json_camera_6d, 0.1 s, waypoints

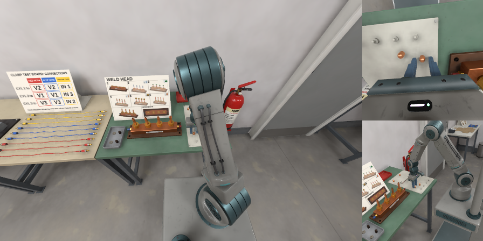R 85 72 788, 0 65 76, -100 5 -4, 30. Base. Head -2 50. Camera 678, 0 -65 -76
{"arm": {"position": [0.085, 0.072, 0.788], "rotation": [0.067, 0.760, -0.646, -0.998, 0.053, -0.041], "gripper": 0.030}, "base": [0.000, 0.000, 0.000], "head": [-0.043, 0.866]}

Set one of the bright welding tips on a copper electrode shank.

{"arm": {"position": [0.085, 0.079, 0.797], "rotation": [0.054, 0.763, -0.645, -0.999, 0.042, -0.033], "gripper": 0.030}, "base": [0.000, 0.000, -0.001], "head": [-0.041, 0.866]}
